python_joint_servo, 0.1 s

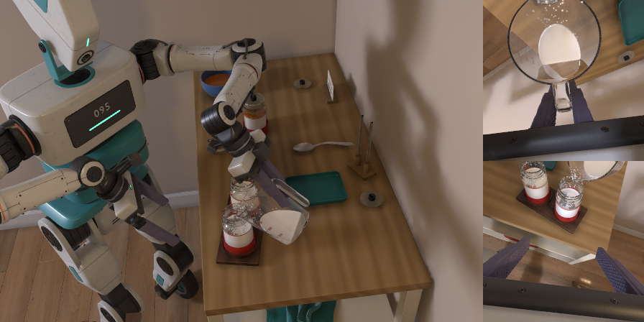R joints 112 48 -108 135 -98 50 -146, 387 -50 180, 29 45 -84, 84 -54 0, 128. L joints 99 26 -88 92 -117 93 85, 609 142 236, 54 20 -82, -35 94 0, 22. Torso joints 349. Base. Camera 1151 -548 1163, -52 53 -67, 76 64 -8
right.servo_j([1.963, 0.833, -1.890, 2.351, -1.717, 0.876, -2.541])
right.gripper.move(0.128)
left.servo_j([1.721, 0.447, -1.537, 1.608, -2.045, 1.622, 1.477])
left.gripper.move(0.022)
torso.move(0.349)
base.move(0.000, 0.000, 0.000)

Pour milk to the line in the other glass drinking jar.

right.servo_j([1.963, 0.833, -1.890, 2.352, -1.718, 0.876, -2.541])
left.servo_j([1.722, 0.447, -1.536, 1.609, -2.044, 1.624, 1.477])
left.gripper.move(0.000)
